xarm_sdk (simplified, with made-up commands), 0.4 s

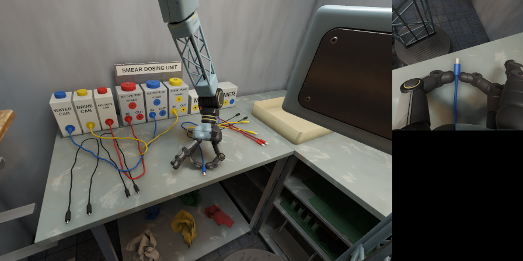R 452 2 810, -41 45 -79, 63 77 12, 8, tips 0 -18 157, 30 109 168, 0 13 160, -30 118 163. Camera 119 391 1332, 59 -58 -56, -67 -74 7
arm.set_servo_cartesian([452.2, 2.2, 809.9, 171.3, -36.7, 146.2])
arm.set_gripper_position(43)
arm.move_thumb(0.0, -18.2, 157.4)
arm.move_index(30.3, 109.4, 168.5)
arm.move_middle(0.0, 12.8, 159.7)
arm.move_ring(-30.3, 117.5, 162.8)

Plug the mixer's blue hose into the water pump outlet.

arm.set_servo_cartesian([456.3, 6.4, 853.7, 171.9, -37.3, 143.5])
arm.set_gripper_position(0)
arm.move_thumb(0.0, -13.4, 155.0)
arm.move_index(30.3, 107.2, 169.1)
arm.move_middle(0.0, 5.4, 156.4)
arm.move_ring(-30.3, 107.7, 169.4)
